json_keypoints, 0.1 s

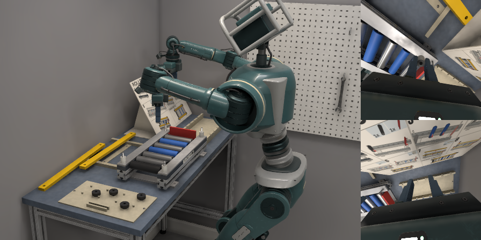R 540 -342 1020, 0 -1 -100, -2 -100 1, 38. L 474 -50 948, 0 0 -100, 41 -91 0, 18. Base. Camera -318 1537 1586, 37 -86 -34, -92 -40 1
{"right": {"points": [539.3, -340.8, 1139.8, 540.4, -312.9, 1019.6, 539.2, -370.8, 1020.1]}, "left": {"points": [474.6, -49.6, 1068.4, 481.7, -67.3, 948.4, 466.2, -32.5, 948.4]}, "base": [0.0, 0.0, 0.000]}

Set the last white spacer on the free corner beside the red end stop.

{"right": {"points": [539.3, -340.6, 1139.9, 540.4, -312.7, 1019.6, 539.2, -370.6, 1020.1]}, "left": {"points": [471.6, -71.5, 1070.7, 474.8, -81.6, 950.7, 467.2, -63.1, 950.7]}, "base": [0.0, 0.1, 0.000]}
